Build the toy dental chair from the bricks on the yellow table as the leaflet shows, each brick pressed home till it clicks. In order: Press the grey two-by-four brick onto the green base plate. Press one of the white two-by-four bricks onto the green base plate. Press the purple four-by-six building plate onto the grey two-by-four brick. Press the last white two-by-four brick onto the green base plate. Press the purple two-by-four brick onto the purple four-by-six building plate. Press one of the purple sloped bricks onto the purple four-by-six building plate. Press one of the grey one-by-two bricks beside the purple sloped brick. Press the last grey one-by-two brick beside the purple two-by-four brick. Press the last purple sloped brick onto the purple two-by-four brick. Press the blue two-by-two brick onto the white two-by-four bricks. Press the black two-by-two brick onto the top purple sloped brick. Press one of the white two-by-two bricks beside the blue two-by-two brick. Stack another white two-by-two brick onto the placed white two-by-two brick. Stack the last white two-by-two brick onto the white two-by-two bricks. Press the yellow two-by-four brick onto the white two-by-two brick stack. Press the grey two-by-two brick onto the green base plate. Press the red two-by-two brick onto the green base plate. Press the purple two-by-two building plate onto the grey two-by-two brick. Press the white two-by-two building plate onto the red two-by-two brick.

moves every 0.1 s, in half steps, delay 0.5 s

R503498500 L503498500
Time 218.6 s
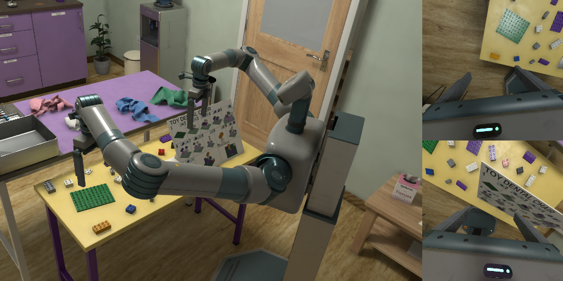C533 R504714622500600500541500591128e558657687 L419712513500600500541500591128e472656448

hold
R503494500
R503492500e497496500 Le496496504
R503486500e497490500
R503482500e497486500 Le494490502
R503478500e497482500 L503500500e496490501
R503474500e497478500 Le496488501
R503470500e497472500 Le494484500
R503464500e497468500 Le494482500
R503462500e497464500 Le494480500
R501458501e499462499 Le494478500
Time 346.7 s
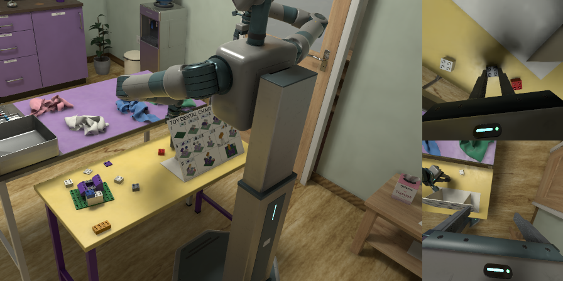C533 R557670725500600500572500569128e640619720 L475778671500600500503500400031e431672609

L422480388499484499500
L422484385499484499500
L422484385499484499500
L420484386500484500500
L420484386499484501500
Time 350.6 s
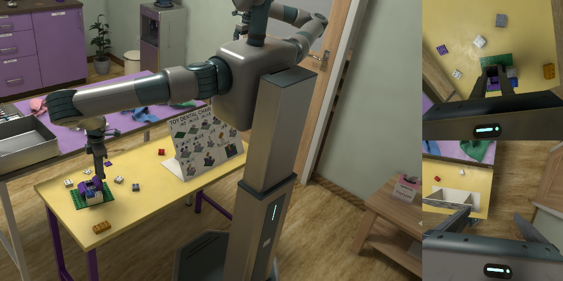C533 R557670724500600500572500569128e640619720 L404762573500600500549500413031e404643505

L496500493
L502500493
L509498498
L507498502
L500500506
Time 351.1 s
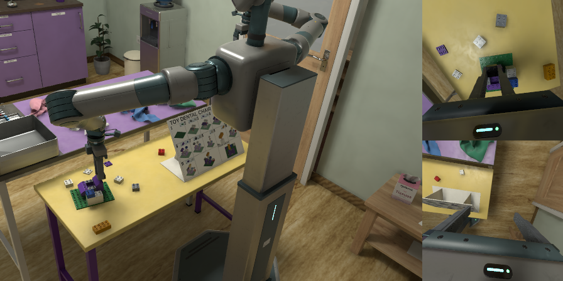C533 R557670724500600500572500569128e640619720 L404763573500600500549500413031e404643506

L497508503
L499514499
hold
hold
L500506497
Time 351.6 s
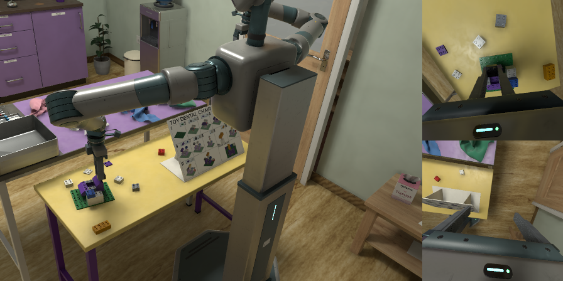C533 R557670724500600500572500569128e640619720 L405763573500600500549500413031e404643505

L500502497
hold
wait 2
L500500497500500500510
hold
hold
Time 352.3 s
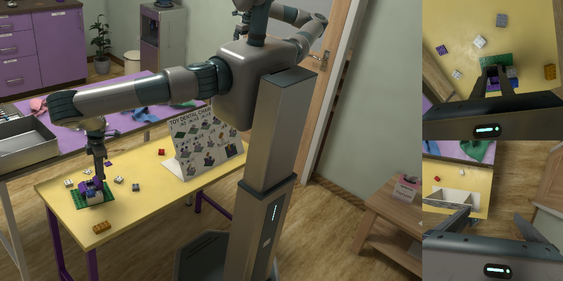C533 R557670725500600500572500569128e640619720 L404763573500600500549500413031e404644506

hold
L501492499
L503482497
L497466500
L489450499e501474489
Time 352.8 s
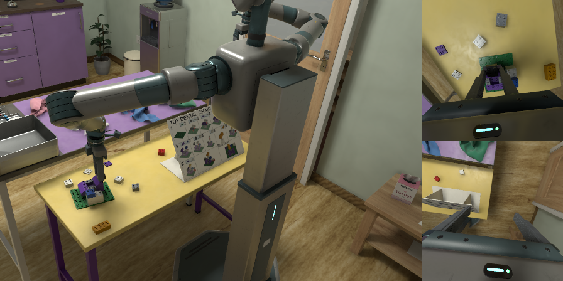C533 R557670725500600500572500569128e640619720 L404764573501600500550500413041e404644506

L466450504500498500500
L439464509500496500500
L411492512500496500512
L393520515500496500500
L387544515500494500500
L387556515501494501500
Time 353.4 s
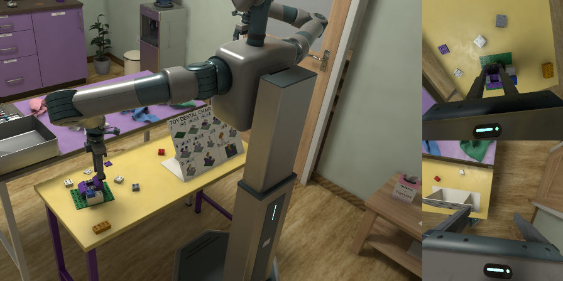C533 R557670724500600500572500569128e640619720 L403759573500600500550500413041e404642504

L400566514500494503500
L419576511e487544576
L440572508
L460558506
L477536501
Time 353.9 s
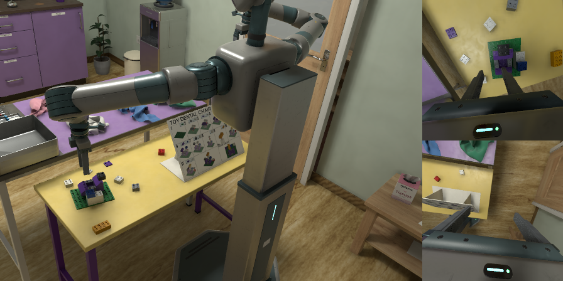C533 R557670725500600500572500569128e640619720 L386758576501600500552499415053e402641509

L490518501501498501500
hold
hold
hold
L501498499
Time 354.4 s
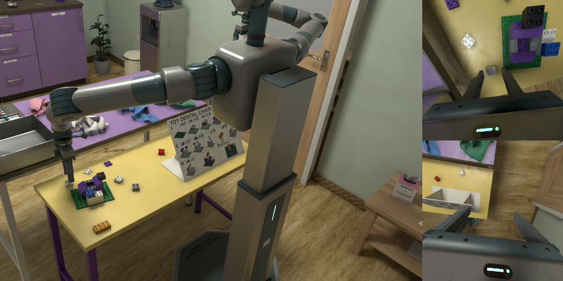C533 R557670725500600500572500569128e640619720 L369773578501600499554499416053e400650522

L501500499
L501510499
L501522499
L501528499
L501526499
L501518499
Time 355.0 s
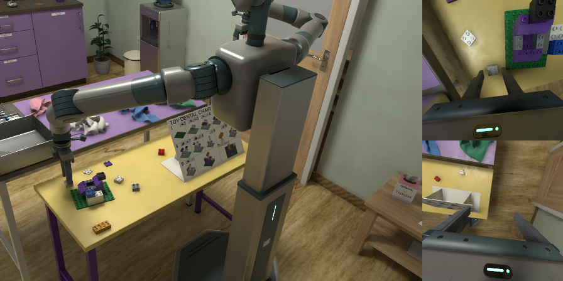C533 R557670724500600500572500569128e640619720 L367775579501600500555500417053e400651524

hold
hold
hold
L501498499501500501460
L501498499501500501460
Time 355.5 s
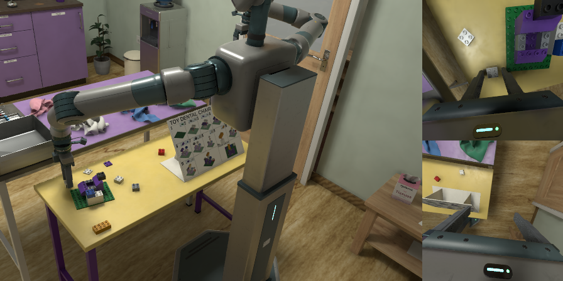C533 R557670725500600500572500569128e640619720 L367780579501600500555500417053e400654525

L501498499500500500460
L501498499500500500490
L501496499500500500490
L501486499500500500490
L506470498
L518444490500502500500
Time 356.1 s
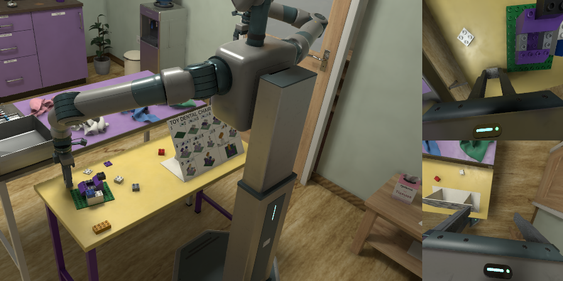C533 R557670724500600500572500569128e640619720 L367781579500600500555500417031e400655526

L534422481e499444450
L553408469500502500500e506438428
L569404460500504500500e513440416
L588422449
L603442441499504499500
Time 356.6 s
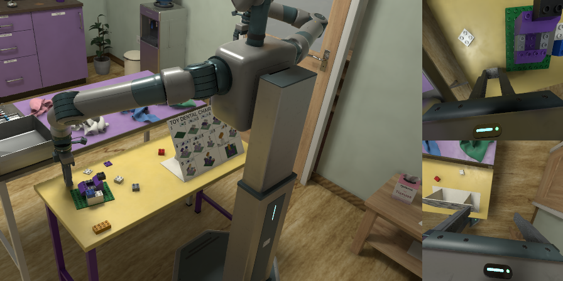C533 R557670725500600500572500569128e640619720 L368778578500600500555500417031e400654525

L614462436499506499500
L616474435
L608498438500506497500
L594520446
L569534460
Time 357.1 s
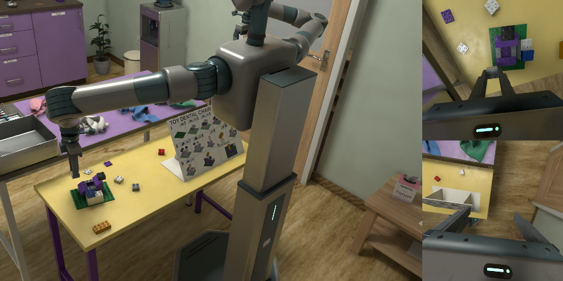C533 R557669724500600500572500569128e640619720 L380761571499600500553501415031e402642509

L543532476
L522520489500502500500
hold
hold
hold
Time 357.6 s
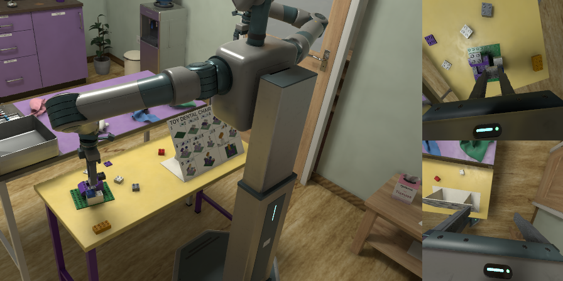C533 R557669724500600500572500569128e640619720 L402759558499600500550500413031e409639492

L504500499
L507502499
L506510500
L504516499
L501522499e490506519
L501524499
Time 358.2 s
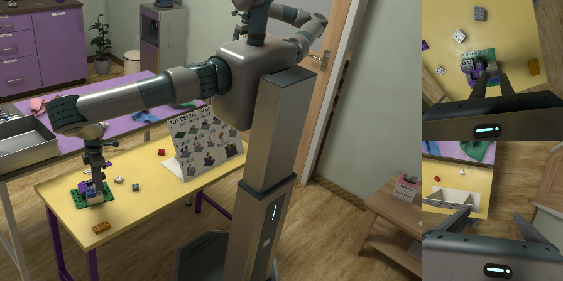C533 R557670724500600500572500569128e640619720 L406763556500600500549500413031e410641491

L499524499
L497522500
L499514496
L502504493
L500502497
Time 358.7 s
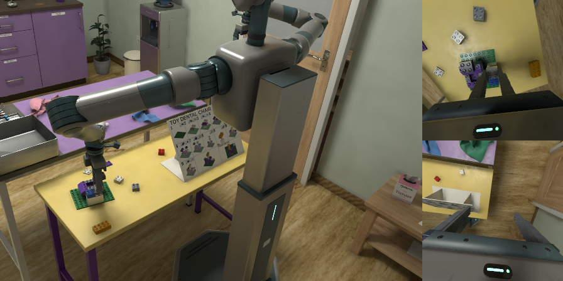C533 R557670724500600500572500569128e640619720 L407765556500600500549500413031e409642492

L499502501
L500502497
L503502495
L502500496
L499502501
